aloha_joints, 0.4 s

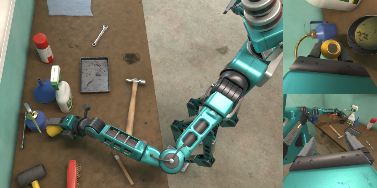R joints 48 41 -3 132 -60 81 -19, 286 -98 359, -3 95 -32, 98 8 16, 94. L joints 2 72 -1 79 -130 32 -73, 520 651 78, 78 33 -54, -55 -6 -83, 49. Torso joints 219. Camera 108 776 1052, 21 -42 -88, -80 -60 10
[0.027, 1.249, -0.021, 1.384, -2.263, 0.558, -1.279, 0.52, 0.832, 0.712, -0.050, 2.310, -1.049, 1.409, -0.325, 1.00, 0.219]

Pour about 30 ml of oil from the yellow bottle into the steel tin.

[0.031, 1.223, 0.080, 1.403, -2.209, 0.711, -1.092, 0.49, 0.831, 0.712, -0.049, 2.310, -1.049, 1.409, -0.325, 1.00, 0.220]
